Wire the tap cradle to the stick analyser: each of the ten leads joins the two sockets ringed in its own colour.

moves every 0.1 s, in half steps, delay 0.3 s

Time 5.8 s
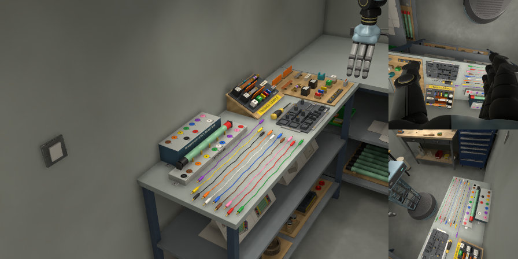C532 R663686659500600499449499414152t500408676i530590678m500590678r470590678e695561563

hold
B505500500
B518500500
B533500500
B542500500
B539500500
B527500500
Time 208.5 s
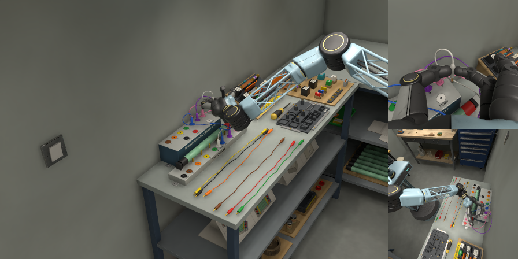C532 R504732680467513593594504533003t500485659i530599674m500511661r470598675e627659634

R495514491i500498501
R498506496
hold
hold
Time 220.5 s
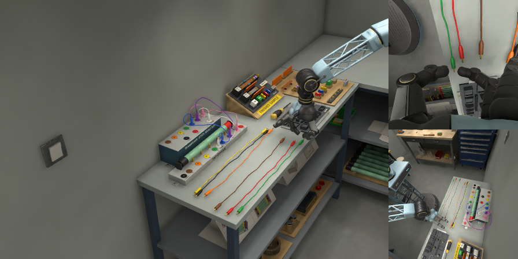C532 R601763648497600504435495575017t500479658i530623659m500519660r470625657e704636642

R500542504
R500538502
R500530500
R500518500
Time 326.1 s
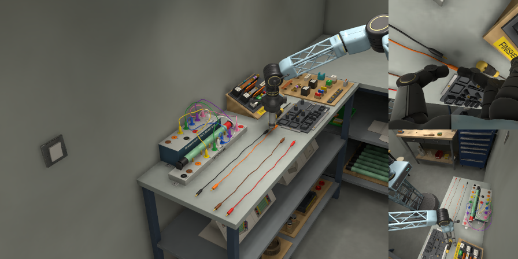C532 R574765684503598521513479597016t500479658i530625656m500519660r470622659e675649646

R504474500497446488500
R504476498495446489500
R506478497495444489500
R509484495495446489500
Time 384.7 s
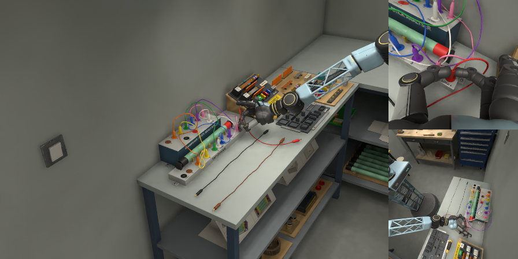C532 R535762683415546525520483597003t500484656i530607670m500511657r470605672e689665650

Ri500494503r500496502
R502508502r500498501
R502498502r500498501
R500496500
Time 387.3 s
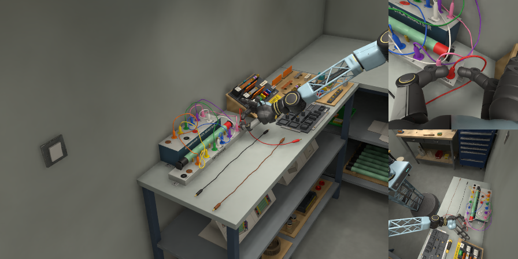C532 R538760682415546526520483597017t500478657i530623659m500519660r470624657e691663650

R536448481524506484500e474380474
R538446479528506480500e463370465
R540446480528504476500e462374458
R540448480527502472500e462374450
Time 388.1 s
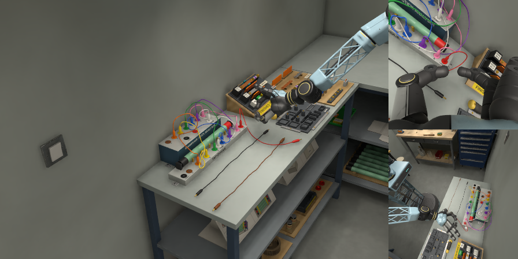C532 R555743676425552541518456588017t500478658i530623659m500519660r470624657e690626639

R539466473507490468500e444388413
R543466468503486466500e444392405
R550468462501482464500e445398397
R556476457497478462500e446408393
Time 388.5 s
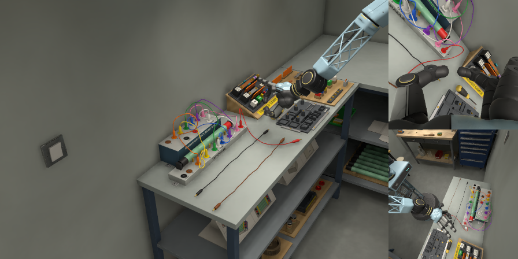C532 R564735670436563545502443582017t500478658i530623659m500519660r470624657e682603626

R561490449494474457500e441422396
R561508445490470457500e434440410
R555530447488468459500e426466435
R546552454486466459500e417492462
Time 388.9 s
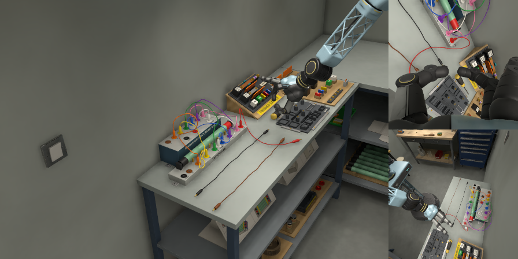C532 R575729663447575539479444580017t500478658i530623659m500519660r470624657e673583607

R534572463484466458500e407516487
R525584472484466458500
R516592481486466459500
R507590489488466461500
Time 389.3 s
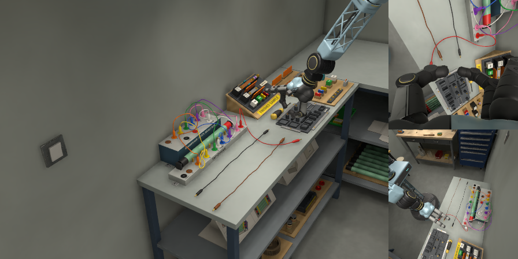C532 R586735652463590523448459575017t500478658i530623659m500519660r470624657e661576595

R503578494489472467500
R500560496492482475500
R500542498497492488500
R500528498
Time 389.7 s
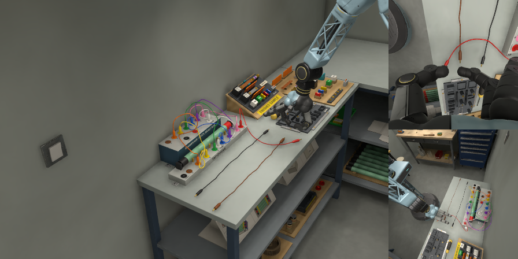C532 R591752647485599507423484562017t500478658i530623659m500519660r470624657e642585598

hold
R500504500
hold
hold
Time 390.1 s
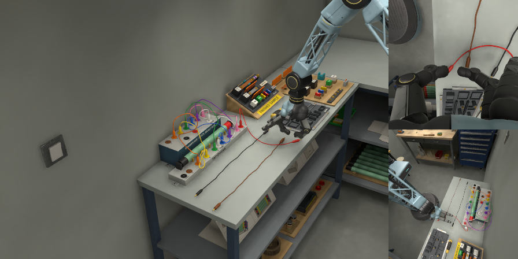C532 R591762647496600503417495556017t500478658i530623659m500519660r470624657e632593600

hold
R504498504502508498500
R507498509502518498500
R509500513502530498500
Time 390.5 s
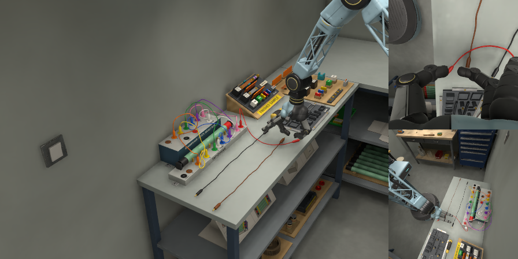C532 R591763647496600503417495556017t500478658i530623659m500519660r470624657e631593601

R511500515500538500500
R511500515500542500500
R511500513500542502500
R509500511500536502500
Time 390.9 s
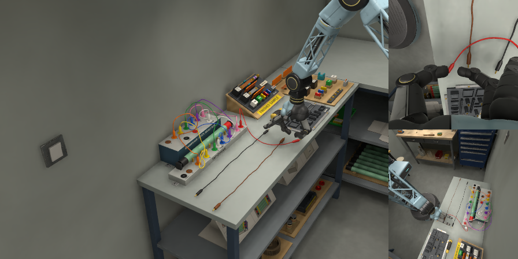C532 R593763649497600504426495567017t500478658i530623659m500519660r470624657e629593599

R507500511500528502500
R507500509500518500500
R505500507500510500500
hold
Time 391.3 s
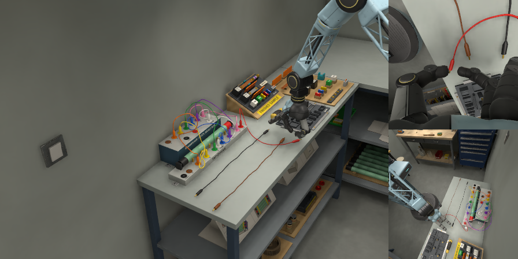C532 R595763651497600505448495585017t500478658i530623659m500519660r470624657e627594598

hold
hold
hold
hold
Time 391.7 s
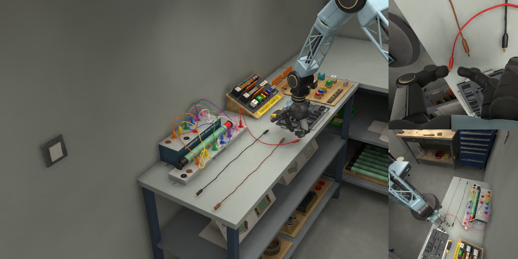C532 R595763652498600505453495588017t500478658i530623659m500519660r470624657e627594598

R502514502500502500500
R504528502500506500500
R504542500500508500500
R502546500500508500500
R500540500
R500530500
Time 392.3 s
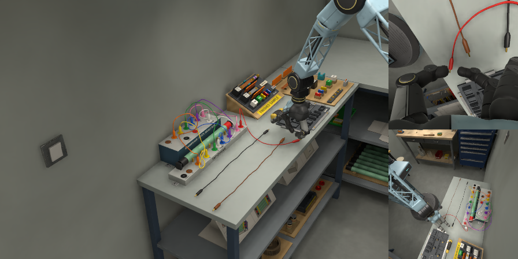C532 R596766653498600505455495589017t500478658i530623659m500519660r470624657e626596599

R500518498
R502510498
R500504500
hold
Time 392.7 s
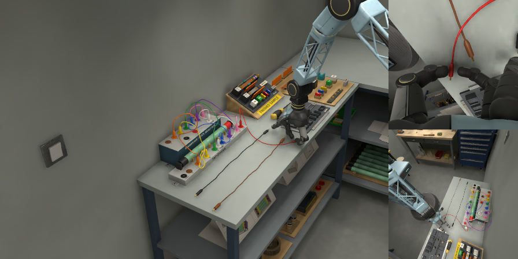C532 R596774653498600505458495591017t500478658i530623659m500519660r470624657e623601603

hold
R500502500
R500504500
hold
hold
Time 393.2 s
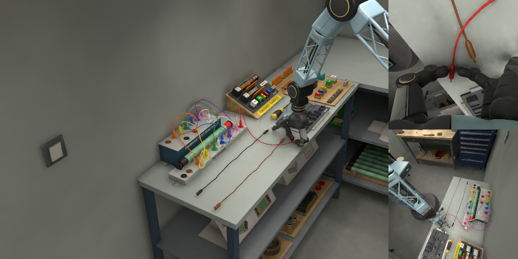C532 R596775653498600505458495591017t500478658i530623659m500519660r470624657e623602603

Rt500500501
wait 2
R500498500t500503501i500502498m500497500
R500496500t500504501m500495500
R500496500t500505500m500495500
Rt500504500m500495500
Rt500504500m500495500
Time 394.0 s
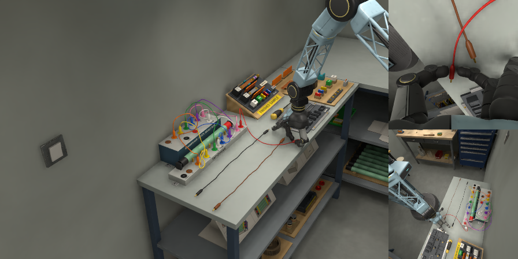C532 R596775653498600505458495591014t500480658i530622659m500518660r470624657e623602603

Rt500504500m500495500
Rt500502498m500495497r500499500
R500498500i500501499r500497502
R500492500t500503498i500500499m500494497r500496504
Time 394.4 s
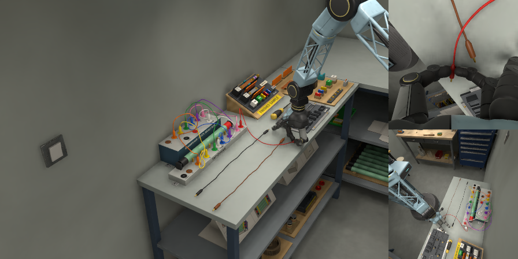C532 R596775653498600505458495591005t500484658i530622660m500512661r470624657e623602603

R500480500t500504498i500499500
R500464500m500494497r500495504
R500456500t500505497i500502498m500493496r500497502
R500466500
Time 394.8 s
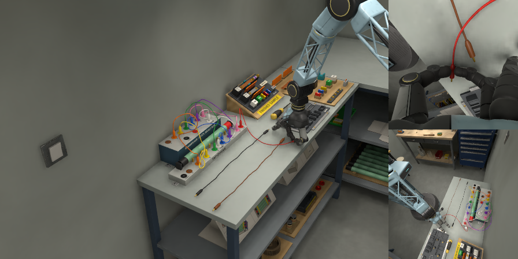C532 R596774653498600505458495591004t500484658i530619662m500511660r470622660e623602603

Rt500506497i500503497m500491495r500497502
Rm500490495r500496503
hold
Rt500507496i500504497m500489494r500497503
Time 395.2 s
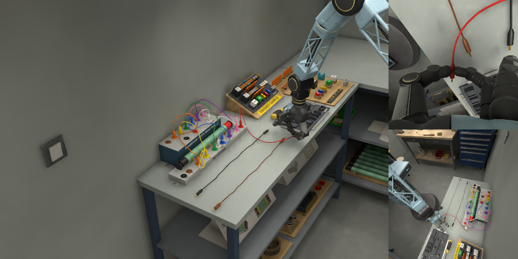C532 R596766652498600505458495591004t500484658i530615665m500512660r470618662e625597599

hold
R500498500t500508496i500504497m500487493r500497502
R497480506504498502500t500508495i500502498m500487492r500502498
R493452515512492505500t500509495m500486492r500502498
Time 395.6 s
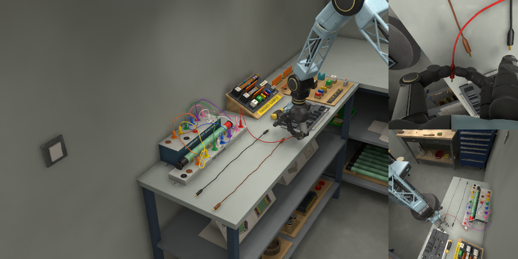C532 R596767653498600505458495591003t500484658i530614666m500511660r470614666e625596599

R481422534521488514500i500499500m500485491r500499501
R469404551528484525500t500510494r500495503
R467410557528488529500m500484490r500496503
R471430550520494528500
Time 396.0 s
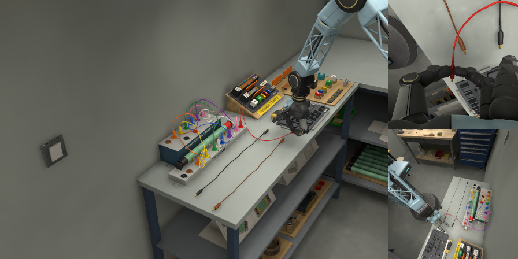C532 R595760655495599510455489589003t500484658i530613667m500511660r470614665e627593597

R470446541514498525500t500511493i500505497m500482489r500497502
R472450542512500525500r500498501
R470450541510504527500t500512493m500481488
R466450541505506529500i500501499m500480487r500498501
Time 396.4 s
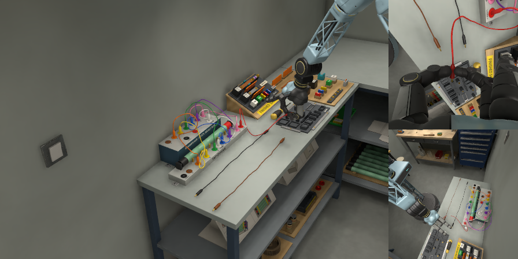C532 R588744666476594525453466582003t500484658i530610669m500511660r470610668e641583596

R464450543503506530500t500513492i500498501r500497502
R458448544503508532500i500496502m500479486r500496502
R447440549503514536500t500514492i500495503
R433432554500518542500t500514491i500494504m500478485r500497501
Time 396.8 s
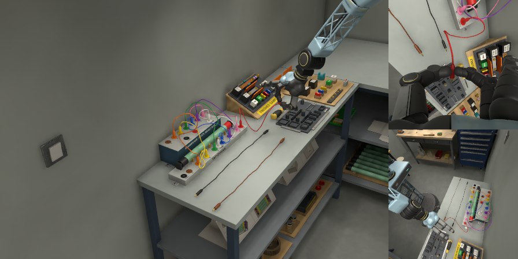C532 R581733674461587531463454581003t500485658i530613666m500511660r470607670e656582601

R419426557498522546500i500493504m500477484r500498501
R409424556496526546500
R392430544496528546500t500515490i500496502m500476483r500498501
R381438529496530546500i500496502m500475483r500497501e505558553
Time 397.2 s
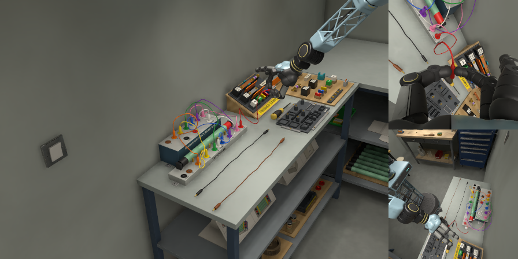C532 R569720685444574537484446583003t500485658i530607670m500511660r470603672e672586610

R374450513496532546500e483566553
R370462498496534544500t500516489i500496502m500474481r500498501e461570551
R362480473498534542500e437578551
R364498453498534542500t500517489i500497501m500473480r500498502e417586547
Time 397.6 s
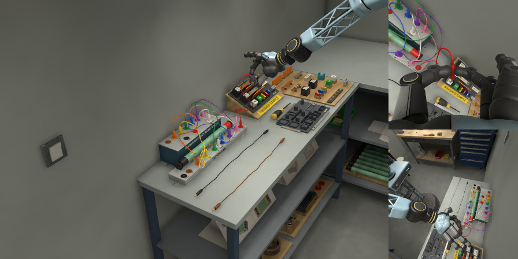C532 R547706693433557548518449584003t500485658i530601673m500511661r470600673e676594619

R371518436500534542500e400600543
R376532424500536540500t500518488i500498501m500472479r500497502e382612533
R387548413503536538500
R400560411505536539500
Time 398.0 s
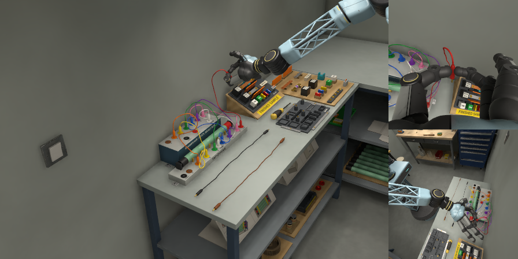C532 R521701689433539563550461577003t500485658i530597675m500511661r470599675e664608627

R412570410507536537500i500498501m500471478
R420578412507536535500
R429588417507536533500
R439594422509536531500
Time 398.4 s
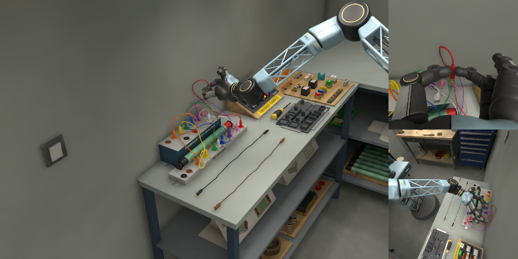C532 R500710673443522579576477561003t500485658i530596676m500512661r470596676e640630632

R452594431510532527500e376642432
R465588445510526523500e402630435
R479572464507520517500
R488550481
